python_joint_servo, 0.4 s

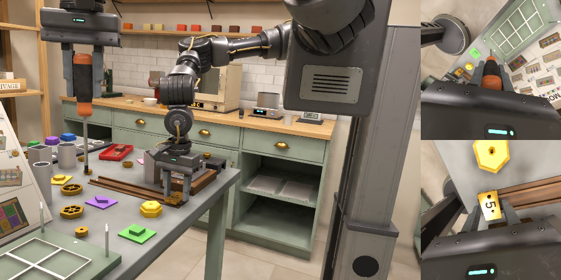R joints 80 -17 -115 82 -67 -7 -68, 389 92 27, 0 0 -100, 98 -20 0, 48. L joints 134 51 -129 113 -78 22 77, 460 400 328, 0 0 -100, 93 37 0, 29. Torso joints 876. Base. Camera 149 869 388, 19 -95 -24, -97 -21 7
right.servo_j([1.390, -0.304, -2.003, 1.426, -1.176, -0.117, -1.195])
right.gripper.move(0.048)
left.servo_j([2.333, 0.898, -2.247, 1.978, -1.357, 0.392, 1.340])
left.gripper.move(0.029)
torso.move(0.876)
base.move(0.000, 0.000, 0.000)

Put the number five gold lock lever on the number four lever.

right.servo_j([1.390, -0.302, -2.003, 1.430, -1.176, -0.119, -1.193])
right.gripper.move(0.008)
left.gripper.move(0.000)
